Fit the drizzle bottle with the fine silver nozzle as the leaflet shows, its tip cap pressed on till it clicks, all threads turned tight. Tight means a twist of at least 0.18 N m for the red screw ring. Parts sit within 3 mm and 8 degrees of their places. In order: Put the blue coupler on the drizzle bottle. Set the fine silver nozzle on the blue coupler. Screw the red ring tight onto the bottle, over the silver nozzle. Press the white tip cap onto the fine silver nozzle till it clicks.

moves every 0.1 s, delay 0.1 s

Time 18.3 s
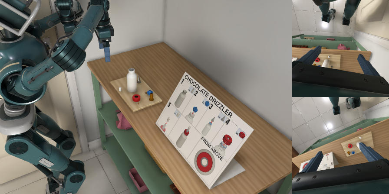C539 R456652511500600501467499594110e440611440 L409667556500600500467500594110e402646623

hold
B505499500
B518497500
B533494500
B544492500
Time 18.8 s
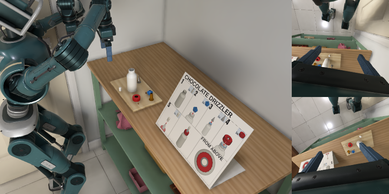C539 R460651512501600501467500594110e443611440 L413667557500600500467500594110e405646623

B549491500
B545492500
B533494500
B517497500
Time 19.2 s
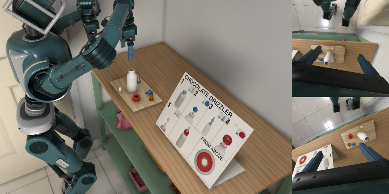C539 R482652515500600501467499594110e463611443 L435667560500600500467500594110e425646626

hold
hold
hold
hold
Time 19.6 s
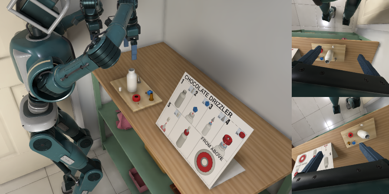C539 R483651515501600501467499594110e468611444 L436667561500600500467500594110e429646627

hold
hold
R500501501500500500460
R503510505500500500460
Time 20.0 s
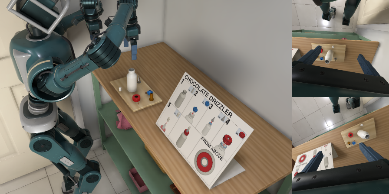C539 R484652515500600501467499594109e468611444 L436667561500600500467500594110e429646627

R507521510499500500460
R510532515499500500460
R512539519500500500460e513511516
R513543521500500500460e513512518
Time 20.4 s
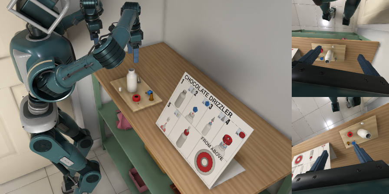C539 R487662521500600500467500594073e471614448 L437667561500600500467500594110e429646627

R514545521500500500460e514514520
R514545521500500500466e514516521
R514544522e513518523
R514544522501500499500e512519524
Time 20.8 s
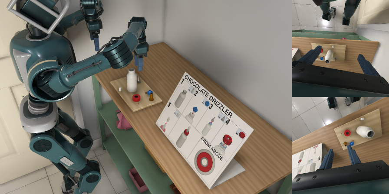C539 R493682530500600499467500594037e477620457 L437667561500600500467500594110e429646627

R514543522
R514544522
R514544522
R514544521
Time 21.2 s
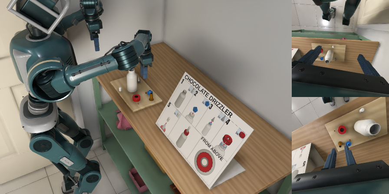C539 R500701540500600500467500595026e482629468 L437667561500600500467500594110e429646627

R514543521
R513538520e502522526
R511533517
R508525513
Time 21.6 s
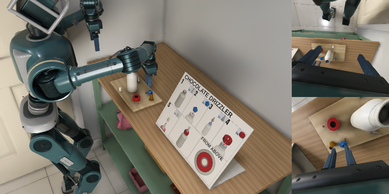C539 R506721550500600500468500595026e485643483 L437667561500600500467500594110e429646627

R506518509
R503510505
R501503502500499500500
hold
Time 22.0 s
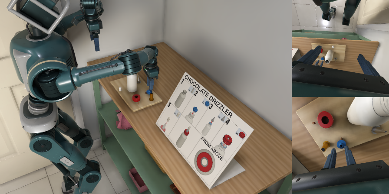C539 R508727552500600500467500595026e485647486 L437667561500600500467500594110e429646627

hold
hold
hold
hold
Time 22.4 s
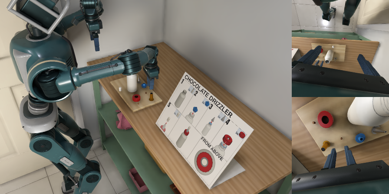C539 R508726552500600500467500594026e485647486 L437667561500600500467500594110e429646627

hold
R497492505500509499500
R494485511500520498500
R493487515500532498500
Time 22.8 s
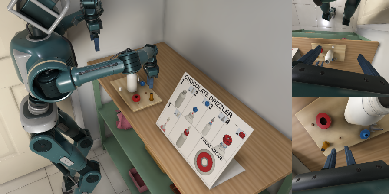C539 R507724554501600500476500597026e485646486 L437667561500600500467500594110e429646627

R493493516500542498500
R494496515500547497500
R494497513500548496500e491490519
R493498512499548497500
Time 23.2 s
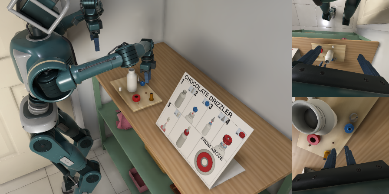C539 R504721561504600498538501593026e482643493 L437667561500600500467500594110e429646627

R494498512499549497500
R493500512498549498500
R493500513498549498500
R491502515498549499500e491512521
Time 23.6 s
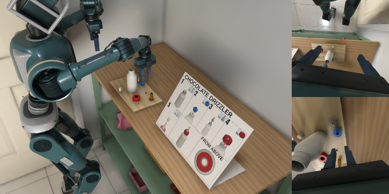C539 R501720566503600492591501542026e477641502 L437667561500600500467500594110e429646627

R490505516498545499500e492518518
R491509514498533499500e493519515
R494511510499520500500e495517512
R498508505500509500500
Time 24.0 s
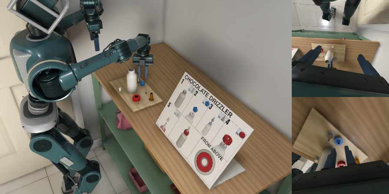C539 R497723572498599488599500486026e474648511 L437667561500600500467500594110e429646627

hold
hold
hold
R500508499
R499515498
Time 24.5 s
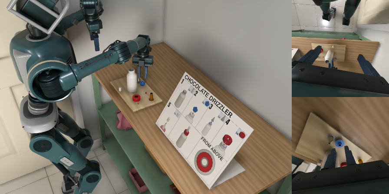C539 R497725573498599488598500481026e473650512 L437667561500600500467500594110e429646627

R499518498
R499515499
R499511500
R500508500
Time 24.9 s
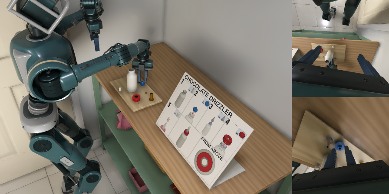C539 R497732572498599488598500481026e473654512 L437667561500600500467500594110e429646627

R500505501
hold
R500500500
R500500500500500500485
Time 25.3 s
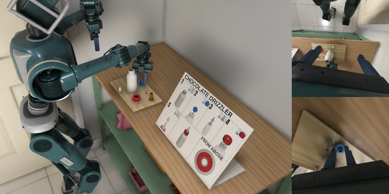C539 R497734572498599488598500482026e473656513 L437667561500600500467500594110e429646627

hold
R500500500
hold
hold
R500500500500500500496
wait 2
R500489500
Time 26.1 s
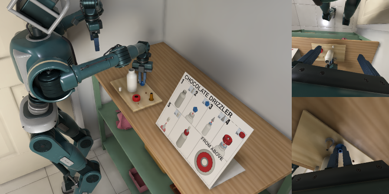C539 R497734572498599488598500482013e473656513 L437667561500600500467500594110e429646627

R500476499
R500463499
R499457499
R496453497
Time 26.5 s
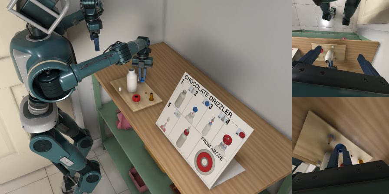C539 R497724572498599488598500482013e474650511 L437667561500600500467500594110e429646627

R492453494
R486456489
R480460484
R477468481
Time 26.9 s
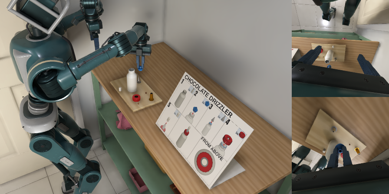C539 R493704570498599489598500482013e474636505 L437667561500600500467500594110e429646627

R477479482499501501500
R482493486
R489503491
R495505495
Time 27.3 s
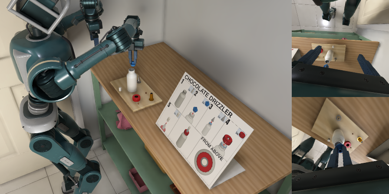C539 R484694562498599488598500481013e475627496 L437667561500600500467500594110e429646627

hold
hold
hold
R499508501
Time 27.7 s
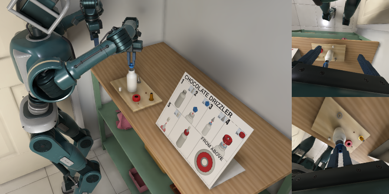C539 R482695561498599488598500481013e475626495 L437667561500600500467500594110e429646627

R499515501
R499516500
R500513500
R500510500
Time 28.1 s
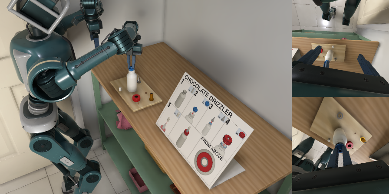C539 R482701561498599488598500481013e476629496 L437667561500600500467500594110e429646627

R500508500
hold
hold
hold
R500504500500500500512
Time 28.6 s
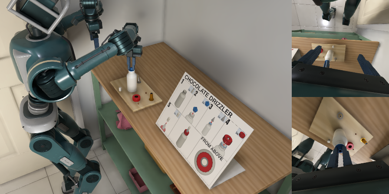C539 R482702561498599488598500481013e476630496 L436667561500600500467500594110e429646627

hold
hold
R500503499
R500497500500499500506
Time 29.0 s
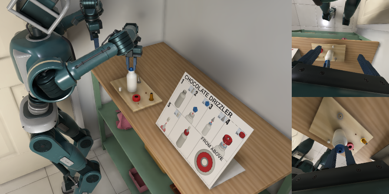C539 R482703561498599488598500481025e477630496 L437667561500600500467500594110e429646627

R501486502
R506483511500489500500
R512493523501471500500
R514504527502458501500
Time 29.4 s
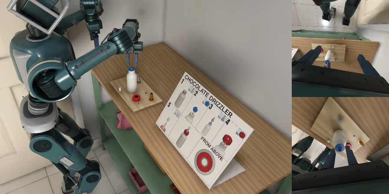C539 R484698565500599488600500494031e476629497 L437667560500600500467500594110e429646627

R512510524502452501500
R510512519503450501500
R508513515503451502500
R506515512502450502500
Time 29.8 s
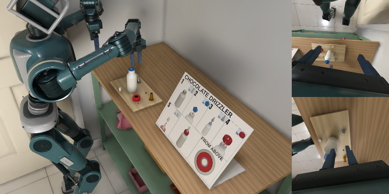C539 R489702574504600494579500562031e475637504 L437667561500600500467500594110e429646627

R504517510501451502500e501512503
R503518509501450502500
R502519507501450503500
R502523505500451503500
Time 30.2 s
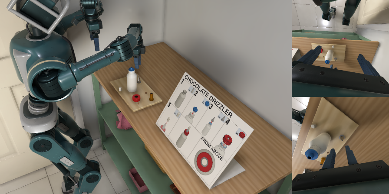C539 R491710579504600499515500599031e476644506 L437667561500600500467500594110e429646627

R501527503499453503500
R500527502500462502500
R500523501500477501500
R500516500500490500500
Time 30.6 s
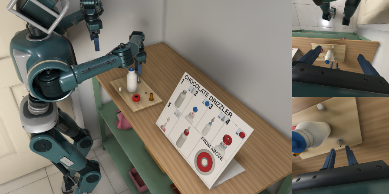C539 R491721580500600500455500589031e476653508 L437667561500600500467500594110e429646627

hold
hold
hold
hold
R502508501
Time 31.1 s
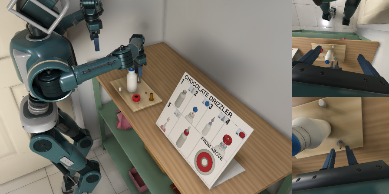C539 R491724580500600500451500587031e476655508 L437667561500600500467500594110e429646627

R502516501
R501519501
R501518500
R500516500
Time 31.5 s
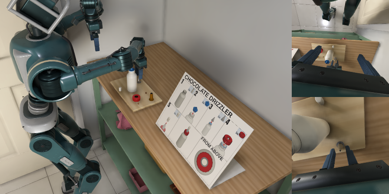C539 R492730580500600500451500587031e475659509 L437667561500600500467500594110e429646627

R500514500
R500510500
R500508500
hold
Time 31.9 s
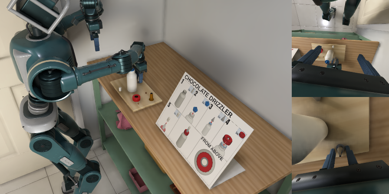C539 R492736580500600500451500587031e475662510 L437667561500600500467500594110e429646627

hold
R500499500500500500485
hold
R500500500
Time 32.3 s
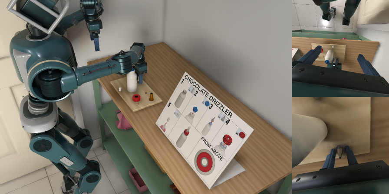C539 R492737580500600500451500587028e475663510 L437667561500600500467500594110e429646627

hold
hold
R500500500500500500496
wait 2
R500489500
R500475500
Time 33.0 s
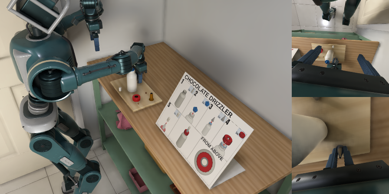C539 R492736580500600500451500587018e475663510 L437667561500600500467500594110e429646627

R500463500
R500455499
R497452493
R493454486
